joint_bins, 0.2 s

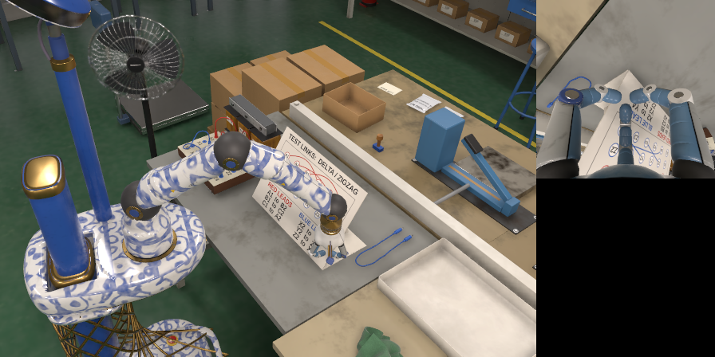R joints 29 46 10 88 8 46 -156, 571 -147 118, 10 20 -97, -63 77 10, 14, tips 0 -15 133, 13 7 133, -13 7 133. Torso joints 585. Base. Camera 55 -1132 1359, 24 72 -65, 95 -30 1

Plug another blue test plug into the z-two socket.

130 134 127 119 127 134 127 25 128 128 128 128 128 128 128 128 128 128 128 128 128
